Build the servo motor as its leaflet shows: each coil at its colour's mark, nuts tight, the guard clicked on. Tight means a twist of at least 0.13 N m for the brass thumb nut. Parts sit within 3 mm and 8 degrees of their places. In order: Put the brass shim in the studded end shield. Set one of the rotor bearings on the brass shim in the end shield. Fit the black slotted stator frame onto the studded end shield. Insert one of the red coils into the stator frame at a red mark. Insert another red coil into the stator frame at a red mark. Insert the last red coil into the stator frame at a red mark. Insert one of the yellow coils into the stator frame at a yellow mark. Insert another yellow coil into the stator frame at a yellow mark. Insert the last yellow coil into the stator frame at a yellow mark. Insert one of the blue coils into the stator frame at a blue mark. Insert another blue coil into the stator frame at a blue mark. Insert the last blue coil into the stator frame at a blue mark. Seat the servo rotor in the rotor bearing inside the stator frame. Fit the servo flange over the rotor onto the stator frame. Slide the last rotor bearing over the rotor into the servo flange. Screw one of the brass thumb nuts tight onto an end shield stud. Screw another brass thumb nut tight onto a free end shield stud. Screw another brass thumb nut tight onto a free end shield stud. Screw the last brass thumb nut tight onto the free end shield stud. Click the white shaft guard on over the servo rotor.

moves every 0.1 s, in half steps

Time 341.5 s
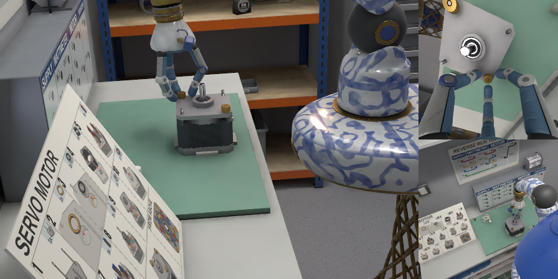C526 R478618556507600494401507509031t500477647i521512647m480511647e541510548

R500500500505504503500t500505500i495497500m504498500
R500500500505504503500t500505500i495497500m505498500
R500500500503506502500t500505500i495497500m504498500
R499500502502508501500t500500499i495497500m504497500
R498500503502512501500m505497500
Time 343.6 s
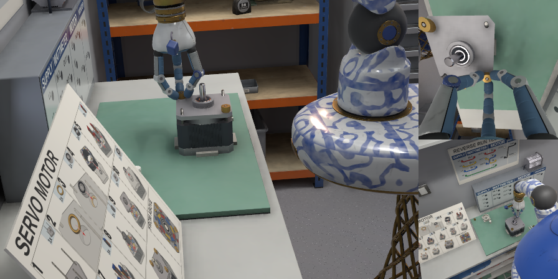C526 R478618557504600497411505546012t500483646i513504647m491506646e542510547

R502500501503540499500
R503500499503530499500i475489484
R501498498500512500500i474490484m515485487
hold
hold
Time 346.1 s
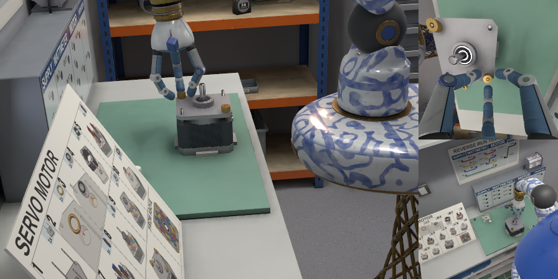C526 R478617556508599493406509532030t500477646i520511646m480511646e541511548

R500498500491384508500
R500500500491382508500
R500500500491382508500
R500500500491382508500
R500500500489382507500
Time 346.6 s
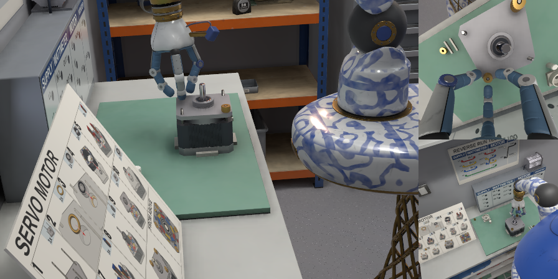C526 R478617556508600494429501430030t500477646i520511646m480511646e541510552

R501500498491386508500
R500502500492402509500
R502504501496424507500
R502502501500458504500
R501500498501486503500
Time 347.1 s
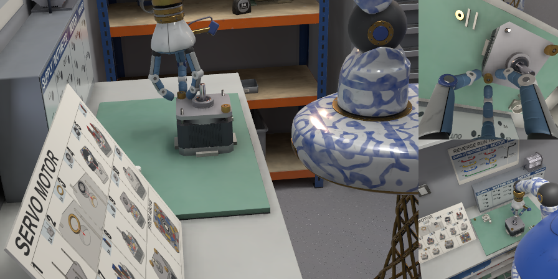C526 R478618556507600495488496401030t500477646i520511646m480511646e542510555

hold
hold
R500500500502502501500t500502500i498499500m502499500
R499500497505504503500t500504500i496498500m504498500
R499500497506504506500t500504500
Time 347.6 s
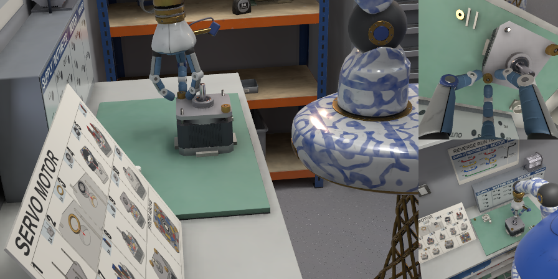C526 R478618556505600497488498401025t500480646i518510646m482510646e543510554

R499498497504504505500t500504500i496498500m504498500
R501498498503506502500t500504500i496498500m504498500
R501500498504510500500t500504500i496498500m504498500
R498502499503512499500t500499500i496498500m504498500
R498500499502512501500i496498500m504498500
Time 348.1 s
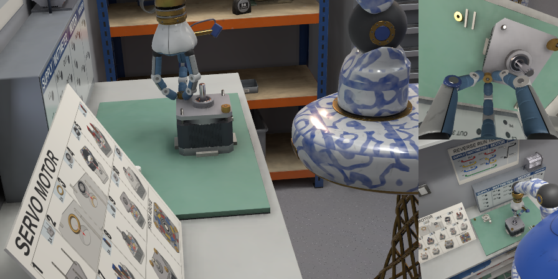C526 R478618556503600500481501402017t500482647i514508647m487508646e544509553

R498500499500514500500i499500500m504498500
R500500500500514500500m504498500
Rt500501500i499499500m501500500
Rt500508497i490494495m508495495
R500500500t500514493i481489489m516490489
Rt500519490i476487484m522487484
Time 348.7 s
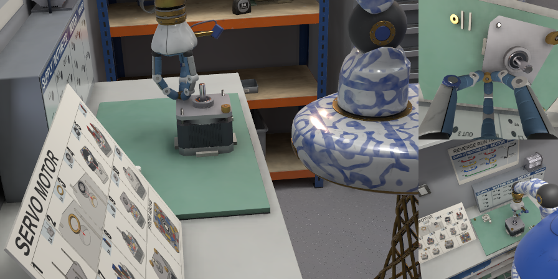C526 R478618555503600500473501404012t500483646i512507647m491506646e544509553

R499500502500504500500t500512494i484491490m515491490
R499498502500524500500m513491491
R499498502501540498500
R499498502501530498500m512490491
Ri483491490
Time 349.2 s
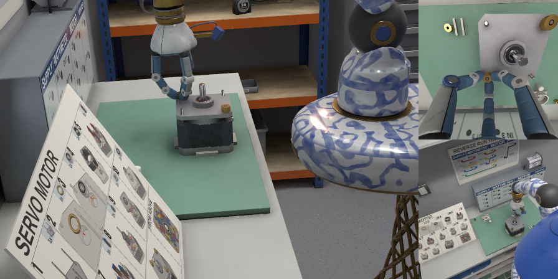C526 R478618555503600500454501411012t500483646i512507647m492507645e543509552

Rm512490492
hold
R500498500500504500500
R500498500502524501500
R499500502503540499500e498500487
R502500501501530498500m510489492
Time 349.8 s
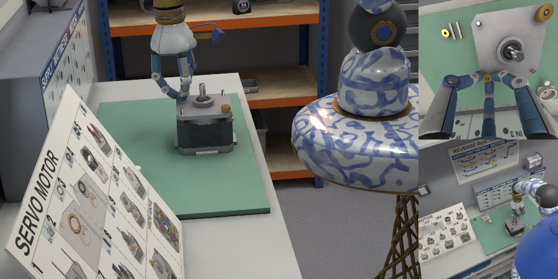C526 R478618556503600500444502417011t500483646i512507647m493507645e543510551

R502498501
R502498501500502500500t500514493i480490487m510487491
Rt500516492i478489485m512486489
R502498501500504500500t500518491i476488484m514484488
R502498501500522500500
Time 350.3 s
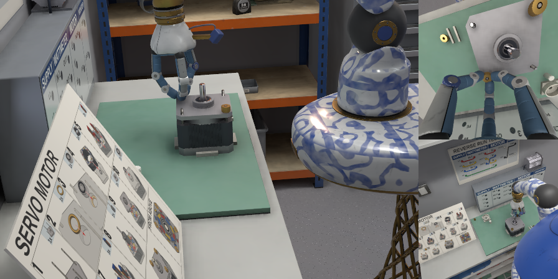C526 R478618556504600500436502423011t500483646i512507646m493507645e543510550

R502498501501540498500
R502498501501532498500
Rm512483489
hold
Ri476490485m512481488
R499498502500504500500
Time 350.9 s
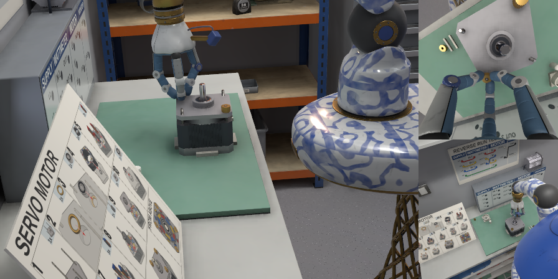C526 R478618556504600499422503437011t500483646i511505646m494508645e542510550

R499498502502524501500
R500498504503540499500i476491485m511480488
R500498504500530500500
R501498503500512500500i475493484m510478487
R501498503
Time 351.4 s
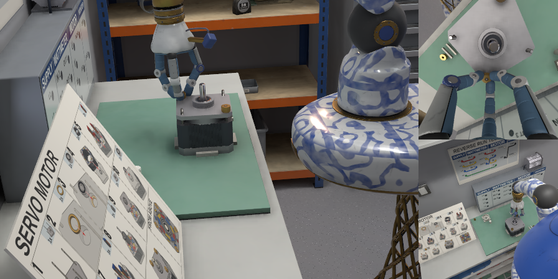C526 R478618556504600499411503454011t500482646i511505646m494508645e542510549

Rm509477488
Rt500514493i486491490m509485491
R502498501500494500500t500505498i500496500m503496498
R502500497500490500500t500498501i513501507m504509501
R500500496500492500500t500497500i513504506m503511501
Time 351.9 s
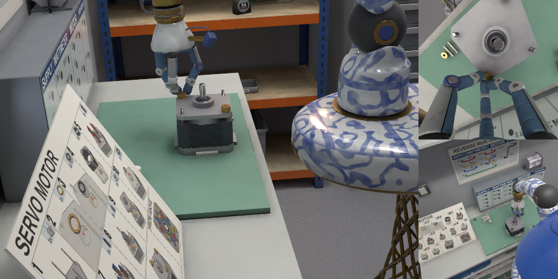C526 R478618557504600499412503452007t500484646i496507639m490498644e542510550

Rt500496500i513504506m502510500
Rt500497500i512503505m501508500
R502498497t500494500i514504503m495506500
R503482499t500492500i517505502m487507501
R502466501t500495500i514501501m488504501
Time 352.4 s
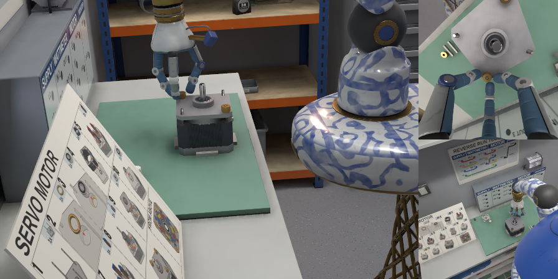C526 R478616556504600499413503450025t500475646i514514645m487511645e543509550

R506464506500494500500t500499500i508499501m491502501
R513472514497484501500
R525484528497466501500t500501500
R538496543499448502500m499500500
R544500548498434503500
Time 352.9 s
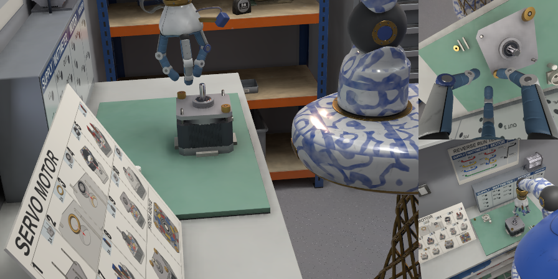C526 R483610562503600499428502431036t500474646i522513646m478513646e550507552

R545498549498426503500
R545498549501422503500
R542500547501422503500
R539500544499426502500
R535502539499432502500
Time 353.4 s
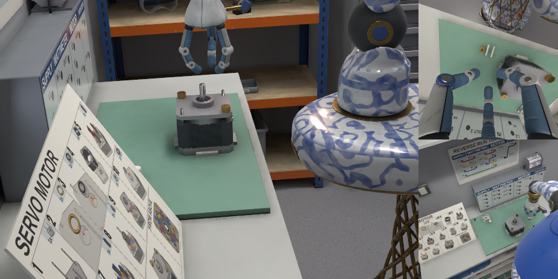C526 R495610575501600500489500401036t500474646i522513646m478513646e560504555

R529510530502442501500
R522522522502450501500
R513544514502450501500
R507562508502450501500
R502572504502466501500
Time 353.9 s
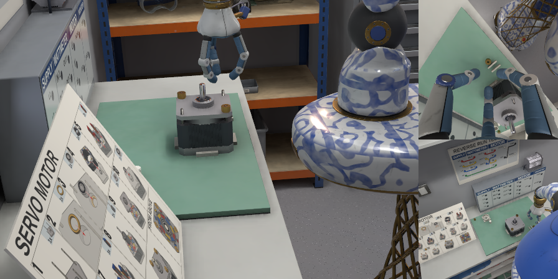C526 R500619580500600501539501408036t500474646i522513646m478513646e558505557

R502574501
R501566498
R500552500
R502530501499500502500
hold
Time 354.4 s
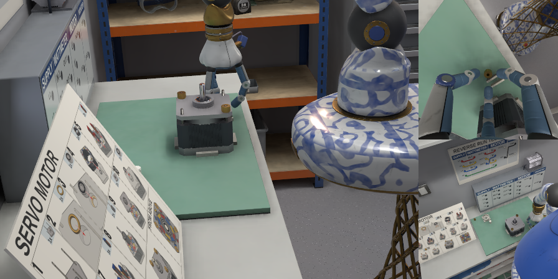C526 R500635580500600501544501410036t500474646i522513646m478513646e547508560

hold
hold
R498500499t500502500i498499500m502498500
R498502499t500505500i496498500m503497500
Rm504497500
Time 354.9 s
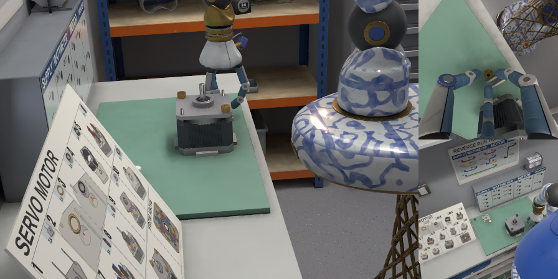C526 R500635580499600500544501410030t500477646i520512646m480511646e547508560

Rt500505500i496498500m504498500
Rt500501500i499499500m502499500
Rt500505499i494496498m506497498
R500500500t500502500i499499500m501499500
Rt500504499i495497498m505497498
Rt500510496i488493494m512493494
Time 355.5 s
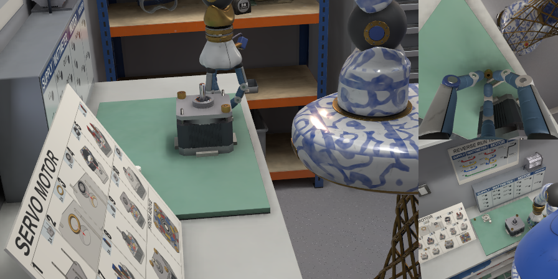C526 R500635580499600500544501410019t500483646i516509646m485509646e547508560

Rt500499501i500500501m499501501
hold
R500504500i507504504m493504504
R500508500
R500512500t500499500
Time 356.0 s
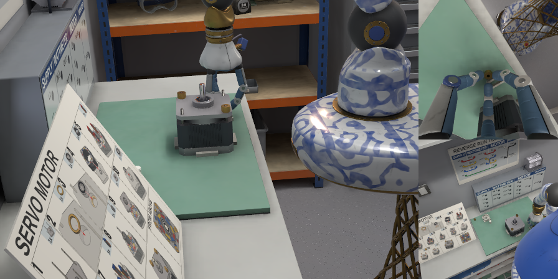C526 R500636580499600500544501410020t500482647i515509646m485509646e546509560

R502512501
R501508505
R500504512
R500504516
R498502515
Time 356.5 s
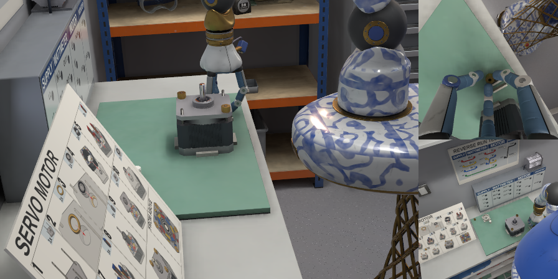C526 R500638582499600500544501410021t500481647i516509647m484509647e544510562

hold
R501500498
R500504496
R499506497
R500504500
